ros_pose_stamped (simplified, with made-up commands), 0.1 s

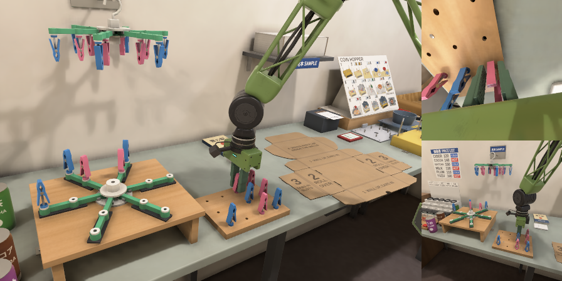R 729 -49 26, 0 0 -100, 63 -78 0, 25. Base. Camera 752 712 497, 8 -92 -40, -99 -11 7
pose: {position: {x: 0.7286, y: -0.0488, z: 0.0264}, orientation: {x: -0.943, y: -0.332, z: -0.001, w: 0.000}}
gripper: {position: 0.0248}
base: {forward: 0.0000, left: 0.0000, turn_left: 0.000}

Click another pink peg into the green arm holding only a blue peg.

pose: {position: {x: 0.7300, y: -0.0492, z: 0.0269}, orientation: {x: -0.943, y: -0.332, z: -0.001, w: 0.000}}
gripper: {position: 0.0000}
base: {forward: 0.0000, left: 0.0001, turn_left: 0.000}
